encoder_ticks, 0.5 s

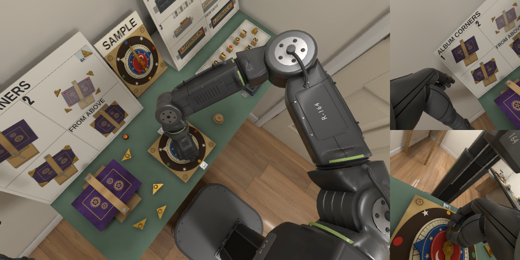R joints 94 40 -119 99 127 -75 -114, 391 -155 37, 0 0 -100, -93 37 1, 5, tips 13 31 104, 20 48 105, 5 49 105, -8 36 47, -18 36 43. L joints 123 58 -112 116 76 -68 61, 524 222 255, 0 0 -100, -100 0 0, 81, tips 13 10 103, 18 -89 104, 3 -90 105, -11 -90 102, -24 -88 86. Torso joints 679. Base. Camera 347 -50 685, 11 -26 -96, -78 -62 8
3119,2502,699,3175,3495,1195,754,5,13,31,104,20,48,105,5,49,105,-8,36,47,-18,36,43,3448,2706,774,3367,2916,1270,2744,81,13,10,103,18,-89,104,3,-90,105,-11,-90,102,-24,-88,86,679,0,0,2048

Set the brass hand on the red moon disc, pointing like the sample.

3123,2504,702,3179,3496,1191,758,12,13,27,104,20,52,105,5,53,105,-9,35,47,-18,36,42,3448,2707,774,3367,2916,1270,2743,81,13,10,103,18,-89,104,3,-90,105,-11,-90,102,-24,-88,86,679,0,0,2048
